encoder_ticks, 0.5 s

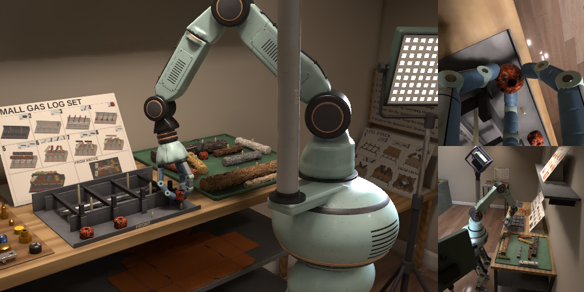R joints -37 36 111 8 46 -99, 286 266 55, -32 -6 -94, -62 77 16, 30, tips 0 -24 146, 20 11 146, -20 11 146. Torso joints 317. Base. Camera -848 1095 636, 73 -62 -30, -64 -77 3
1629,2463,3313,2137,2574,921,30,0,-24,146,20,11,146,-20,11,146,317,0,0,2048

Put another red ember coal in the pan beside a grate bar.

1629,2471,3312,2136,2567,916,15,0,-17,144,14,7,144,-14,6,143,317,0,0,2048
